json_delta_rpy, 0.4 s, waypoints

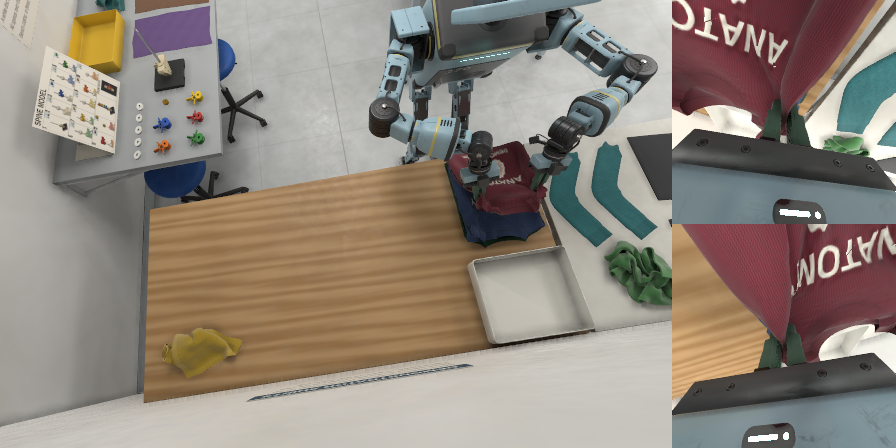R 618 -101 150, 43 14 -89, -2 99 15, 8. L 617 96 152, 42 -14 -89, -1 99 -16, 9. Base. Camera 1027 -561 1270, -33 -4 -94, 14 99 -9

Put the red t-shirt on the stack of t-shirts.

{"right": {"position": {"x": 11.6, "y": 0.0, "z": -12.5}, "rotation": {"roll": 0.0, "pitch": 2.0, "yaw": 0.5}, "grip": 0.04}, "left": {"position": {"x": 11.9, "y": -0.4, "z": -13.1}, "rotation": {"roll": -0.1, "pitch": 1.6, "yaw": -0.3}, "grip": 0.05}, "base": {"forward": 0.0, "left": 0.1, "turn_left": 0.0}}
